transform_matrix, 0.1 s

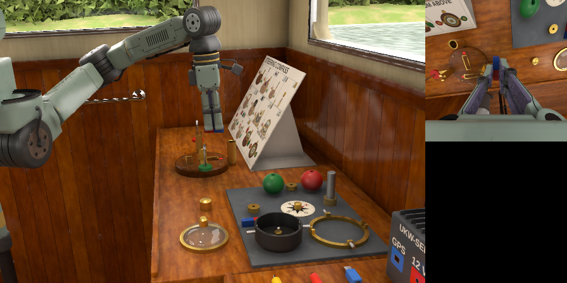R 678 34 984, 6 -3 -100, -29 -96 1, 11. Base. Camera 437 -937 1266, 22 92 -32, 97 -25 -4
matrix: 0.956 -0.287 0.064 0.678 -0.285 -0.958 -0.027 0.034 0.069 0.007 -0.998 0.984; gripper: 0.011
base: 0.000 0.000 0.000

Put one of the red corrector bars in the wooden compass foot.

matrix: 0.834 -0.549 0.055 0.670 -0.547 -0.836 -0.043 0.057 0.069 0.006 -0.998 0.986; gripper: 0.000
